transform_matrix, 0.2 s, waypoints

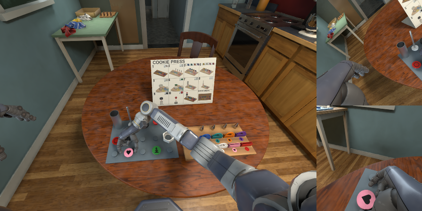R 387 122 785, -53 2 -85, 0 100 3, 36, tips 15 12 124, 15 82 125, 6 43 74, -10 40 66, -22 39 59. L 322 370 1082, 0 0 -100, -100 0 0, 96, tips 15 12 123, 21 -106 124, 4 -106 125, -13 -107 122, -28 -104 102. Base. Camera 112 -4 1391, 68 -6 -73, -8 -100 0
right matrix: -0.847 -0.001 -0.531 0.387 -0.015 1.000 0.022 0.122 0.531 0.027 -0.847 0.785; gripper: 0.036; thumb: 0.015 0.012 0.124; index: 0.015 0.082 0.125; middle: 0.006 0.043 0.074; ring: -0.010 0.040 0.066; little: -0.022 0.039 0.059
left matrix: 0.001 -1.000 0.001 0.322 -1.000 -0.001 -0.002 0.370 0.002 -0.001 -1.000 1.082; gripper: 0.096; thumb: 0.015 0.012 0.123; index: 0.021 -0.106 0.124; middle: 0.004 -0.106 0.125; ring: -0.013 -0.107 0.122; little: -0.028 -0.104 0.102
base: 0.000 0.000 0.000

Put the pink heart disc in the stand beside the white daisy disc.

right matrix: -0.850 -0.003 -0.527 0.386 -0.017 1.000 0.023 0.122 0.527 0.028 -0.849 0.775; middle: 0.006 0.044 0.074; little: -0.021 0.039 0.059
